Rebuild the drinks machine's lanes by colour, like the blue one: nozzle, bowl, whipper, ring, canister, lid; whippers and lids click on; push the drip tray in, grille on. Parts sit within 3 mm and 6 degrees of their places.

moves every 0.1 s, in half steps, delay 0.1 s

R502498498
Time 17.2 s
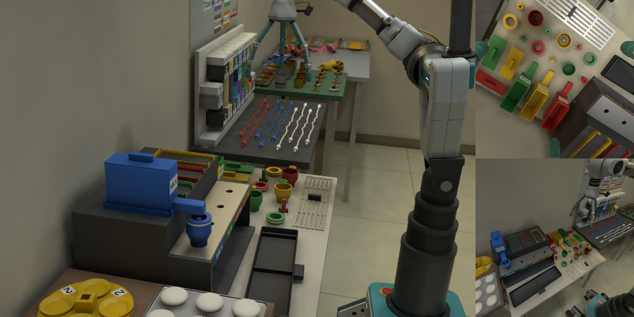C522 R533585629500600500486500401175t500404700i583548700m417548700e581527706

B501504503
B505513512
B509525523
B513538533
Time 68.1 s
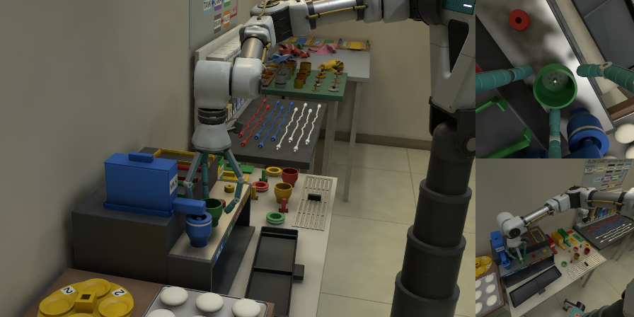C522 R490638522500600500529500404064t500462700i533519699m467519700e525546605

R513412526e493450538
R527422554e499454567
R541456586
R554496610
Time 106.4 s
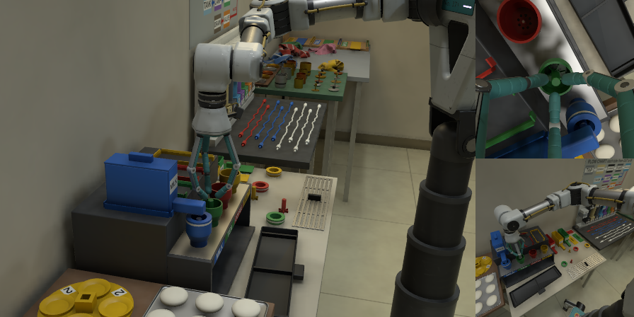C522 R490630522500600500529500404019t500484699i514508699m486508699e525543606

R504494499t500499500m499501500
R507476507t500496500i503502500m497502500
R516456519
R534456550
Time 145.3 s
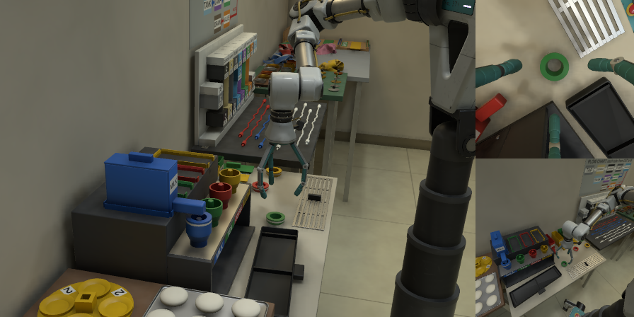C522 R534662591501600500525500403089t500449700i545526700m457524700e558550671

R504566499500502502500t500511500i490494500m505498500e500530488
R502536500t500505500i496497500m504498500
hold
Rt500506499i494497499m508495499
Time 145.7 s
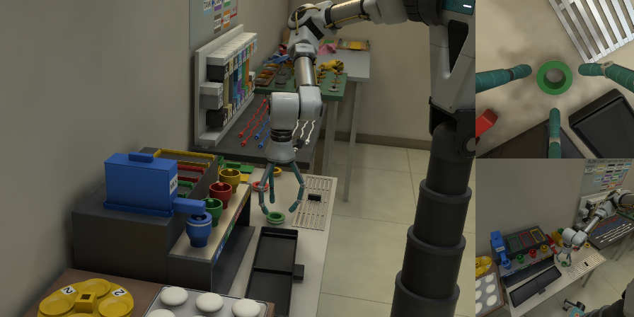C522 R534672591500600500524500403068t500460700i536520700m465520700e557556667

Rt500501500i498499500m501499500
hold
hold
R502508498m499501500
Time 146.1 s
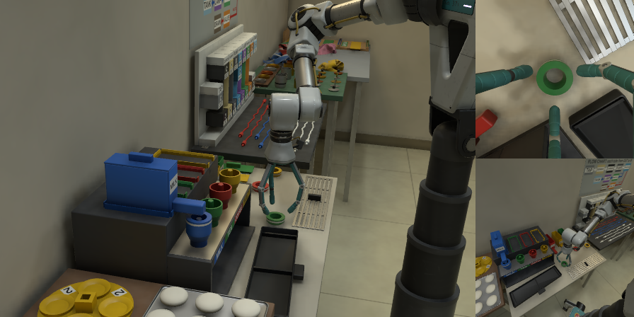C522 R534673591500600500524500403064t500461700i533519700m467519700e557556667

R502518498
R502528498
R500530498
R500528498
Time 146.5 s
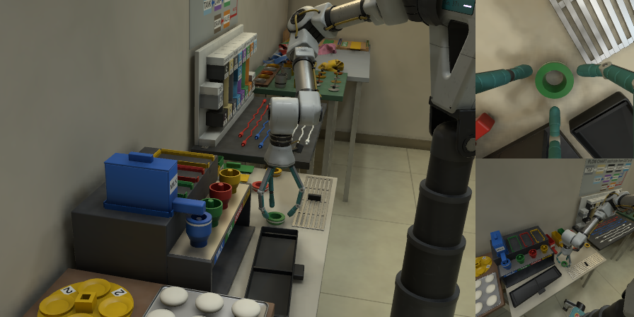C522 R534677591500600500524500403065t500461700i534519700m467519700e557558666

R502524498
hold
hold
hold
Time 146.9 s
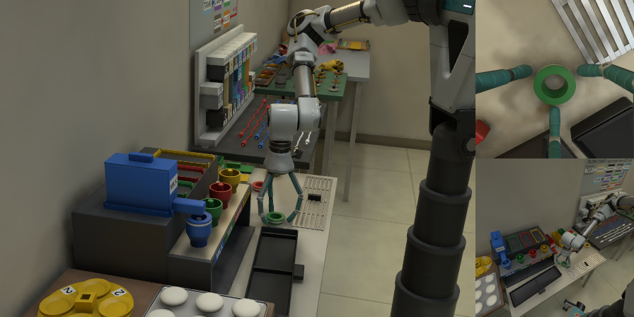C522 R534680591500600500524500403065t500461700i534519700m467519700e557560665

hold
Rt500503500i497499500m503499500
Rt500509500i492496500m507496500
Rt500503499i497498499m502498499
Rt500509498i489493498m511493498
Rt500504500i497498500m503498500
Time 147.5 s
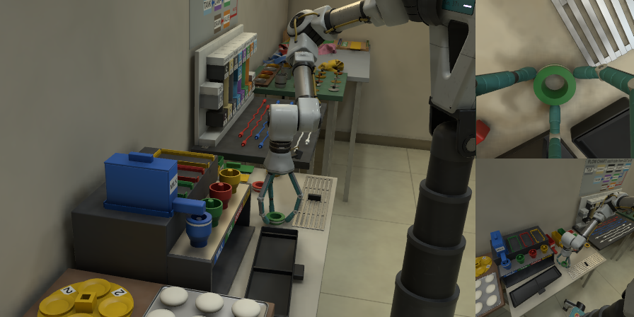C522 R534680591500600500524500403053t500467700i528517700m471517699e557560665

Rt500500501i500500501m500500501
Rt500506499i491495498m509495498
Rt500514496i480489494m519489494
Rt500519494i475485491m525486492
hold
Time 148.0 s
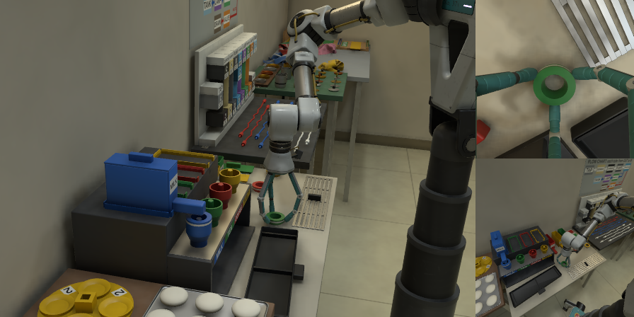C522 R534680591500600500524500403048t500469699i527515699m473515699e557560665

hold
R502474500t500516496
R502448500
R502412498
